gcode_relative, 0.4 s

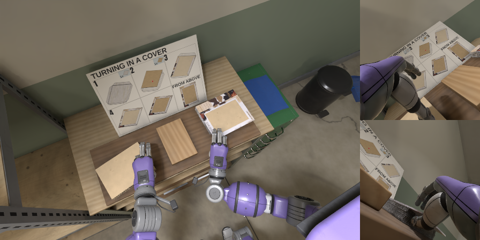R 503 -101 49, 78 -49 -39, 35 -18 92, 23, tips 15 27 125, 24 66 125, 6 66 125, -10 41 65. L 503 182 114, 52 -12 -85, -82 20 -53, 92, tips 15 7 125, 23 -100 126, 7 -100 125, -10 -40 66. Base. Camera 287 151 900, 36 -16 -92, -41 -91 0

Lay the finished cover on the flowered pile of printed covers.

T1 G91 G1 X-21.2 Y12.6 Z0.9 A0.0 B0.0 C0.0 S23.1
T1 M100 (ring) 0.0 -0.9 0.6
T2 G91 G1 X0.0 Y0.0 Z0.0 A0.0 B0.0 C0.0 S92.0
